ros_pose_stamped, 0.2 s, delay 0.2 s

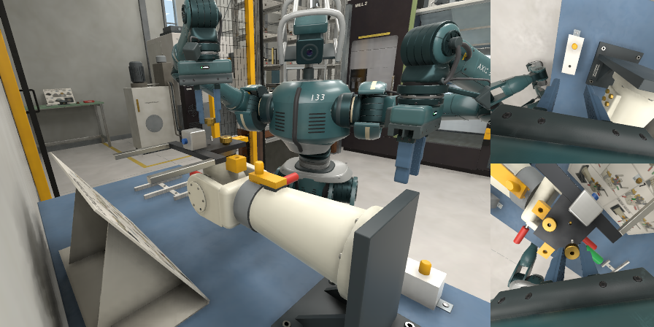R 499 -81 333, 1 1 -100, 59 -81 -1, 25. L 446 317 243, 0 -1 -100, 95 -31 0, 44. Base. Camera 969 290 417, -81 -49 -32, -50 86 -4
right_pose: {position: {x: 0.4988, y: -0.0809, z: 0.3333}, orientation: {x: -0.950, y: -0.311, z: -0.005, w: 0.005}}
right_gripper: {position: 0.0249}
left_pose: {position: {x: 0.4460, y: 0.3166, z: 0.2429}, orientation: {x: 0.810, y: 0.587, z: -0.001, w: 0.003}}
left_gripper: {position: 0.0442}
base: {forward: 0.0000, left: 0.0000, turn_left: 0.000}

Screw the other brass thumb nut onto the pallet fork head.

right_pose: {position: {x: 0.5000, y: -0.0812, z: 0.3301}, orientation: {x: -0.950, y: -0.312, z: -0.001, w: 0.003}}
right_gripper: {position: 0.0000}
left_pose: {position: {x: 0.4457, y: 0.3165, z: 0.2431}, orientation: {x: 0.810, y: 0.587, z: -0.001, w: 0.003}}
